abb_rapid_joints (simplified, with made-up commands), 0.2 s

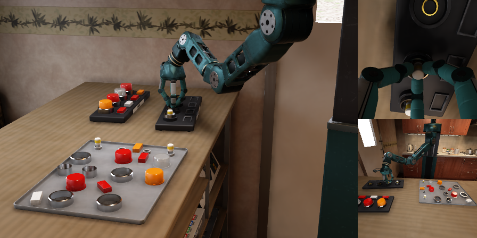R joints 36 48 66 23 -81 146, 579 -309 901, 0 0 -100, -100 -3 0, 15, tips 0 -15 152, 15 9 152, -14 8 152. Torso joints 626. Base. Camera -273 1183 1405, 46 -83 -31, -88 -48 -1
MoveAbsJ [36.1,47.8,66.3,23.5,-81.2,145.6], v10, fine, tool0;
g_MoveTo 15.0;
Set_thumb [0.0,-14.8,151.9];
Set_index [14.8,8.5,151.9];
Set_middle [-13.5,7.8,152.4];
Set_torso [625.6];
Set_base [0.0,0.0,0.0];

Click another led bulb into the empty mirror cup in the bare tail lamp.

MoveAbsJ [36.1,47.8,66.1,23.5,-81.0,145.5], v10, fine, tool0;
g_MoveTo 17.0;
Set_thumb [0.0,-16.8,150.9];
Set_index [15.8,9.5,150.9];
Set_middle [-14.5,8.8,151.4];
